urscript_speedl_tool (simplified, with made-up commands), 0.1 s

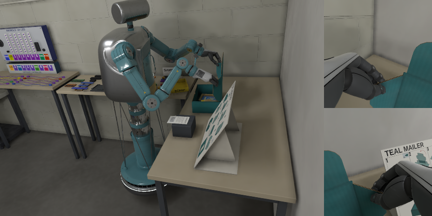R 238 594 1335, 62 71 32, 47 -1 -88, 0, tips 13 42 123, 22 53 125, 5 55 126. L 315 593 1643, 39 72 -58, -84 1 -55, 0, tips 13 -43 124, 22 -54 125, 4 -56 127. Base. Camera 811, -6 47 88, 99 12 0

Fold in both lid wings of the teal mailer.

right: speedl(in_tool([0.018, -0.109, 0.011, -0.03, -0.05, 0.08]), a=5)
right: rq_move(255)
right: set_thumb([0.000, 0.000, 0.000])
right: set_index([0.000, 0.000, 0.000])
right: set_middle([0.000, 0.000, 0.000])
left: speedl(in_tool([0.014, 0.111, 0.032, 0.05, 0.01, -0.02]), a=5)
left: rq_move(255)
left: set_thumb([0.016, 0.009, 0.007])
left: set_index([-0.007, 0.013, -0.003])
left: set_middle([0.000, 0.000, 0.000])
set_base([0.000, 0.000, 0.00])
